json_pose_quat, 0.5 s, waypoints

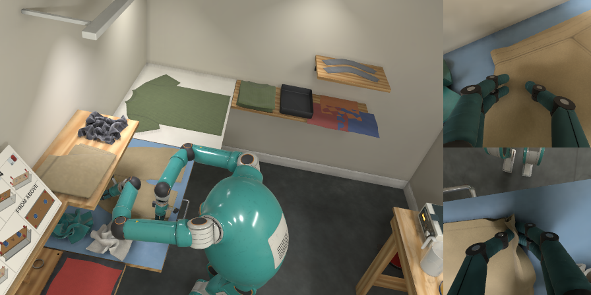R 358 82 818, 1 -3 -100, -25 97 -3, 0, tips 0 -12 145, 12 3 147, -12 5 147. L 691 103 830, 73 7 -68, -10 -98 -20, 26, tips 0 22 147, 12 -21 148, -12 -21 148. Base. Camera -289 1105 2351, 28 -71 -64, -88 -46 13
{"right": {"position": [0.358, 0.082, 0.818], "rotation": [0.001, -0.124, 0.992, -0.017], "gripper": 0.000, "thumb": [0.000, -0.012, 0.145], "index": [0.012, 0.003, 0.147], "middle": [-0.012, 0.005, 0.147]}, "left": {"position": [0.691, 0.103, 0.830], "rotation": [0.073, -0.913, 0.085, -0.392], "gripper": 0.026, "thumb": [0.000, 0.022, 0.147], "index": [0.012, -0.021, 0.148], "middle": [-0.012, -0.021, 0.148]}, "base": [0.000, 0.000, 0.000]}

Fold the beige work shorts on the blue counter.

{"right": {"position": [0.358, 0.081, 0.814], "rotation": [0.000, -0.123, 0.992, -0.017], "thumb": [0.000, 0.011, 0.133], "index": [0.012, -0.018, 0.136], "middle": [-0.012, -0.013, 0.137]}, "left": {"position": [0.691, 0.103, 0.829], "rotation": [0.071, -0.914, 0.084, -0.390], "gripper": 0.126, "thumb": [0.000, 0.076, 0.145], "index": [0.012, -0.074, 0.147], "middle": [-0.012, -0.074, 0.147]}, "base": [-0.001, 0.000, 0.000]}
